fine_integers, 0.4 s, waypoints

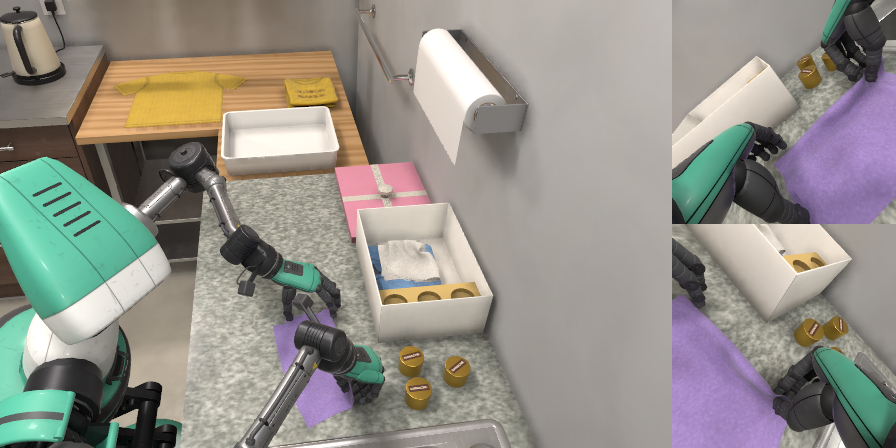R 604 -108 24, -18 1 -98, 93 33 -17, 0, tips 15 39 123, 20 52 126, 4 51 125, -13 47 122, -28 49 109. L 551 78 23, 16 -8 -98, -98 12 -17, 80, tips 15 1 125, 21 -93 126, 4 -94 125, -12 -90 122, -28 -92 108. Base. Camera 498 -669 890, 11 76 -64, 99 -13 0
60424,-10826,2415,-17345,-24287,1411,0,1506,3930,12310,2050,5204,12553,426,5131,12452,-1266,4711,12200,-2775,4924,10924,55142,7779,2302,-20275,22912,-2539,7980,1505,127,12519,2130,-9267,12597,401,-9439,12546,-1216,-9000,12177,-2810,-9167,10789,0,0,0

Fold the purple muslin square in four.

60465,-10832,2393,-17347,-24286,1415,0,1553,4571,12095,2010,4632,12347,435,4970,12371,-1264,4767,12195,-2767,4919,10924,55199,7760,2204,-20102,22877,-2749,8551,1508,358,12419,2131,-9549,12552,399,-9638,12549,-1218,-9730,12177,-2810,-9710,10591,-9,0,0
